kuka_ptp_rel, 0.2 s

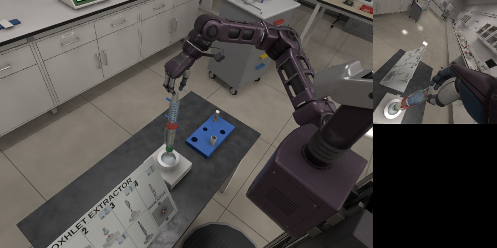R joints 111 32 -91 94 121 -64 -21, 471 12 1212, 0 0 -100, 13 99 0, 18, tips 12 24 105, 20 54 105, 5 54 106, -8 33 56, -18 33 50. Torso joints 731. Base. Camera 77 432 1709, 41 -52 -75, -69 -71 12

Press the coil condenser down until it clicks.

PTP_REL {A1 -0.05, A2 0.00, A3 0.00, A4 -0.04, A5 -0.02, A6 -0.01, A7 -0.05}
GRIP(8.2)
SET_index({index_x 0.0, index_y -2.0, index_z 0.0})
SET_middle({middle_x 0.0, middle_y -2.2, middle_z 0.0})
